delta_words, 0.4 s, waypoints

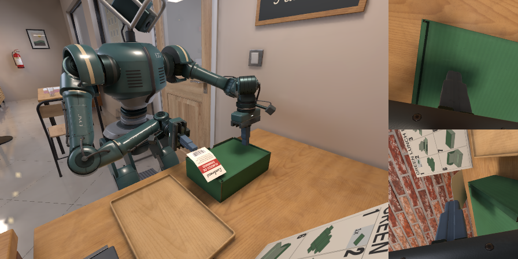R -11 292 523, 60 18 -78, -12 98 14, 0. L 186 317 608, 6 100 -5, -78 1 -62, 0. Base. Camera 1235, -1 40 92, 100 2 0

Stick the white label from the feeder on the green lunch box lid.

R right 72 down 3 away 65 tipaway 0 L down 1 open 1 B500500500
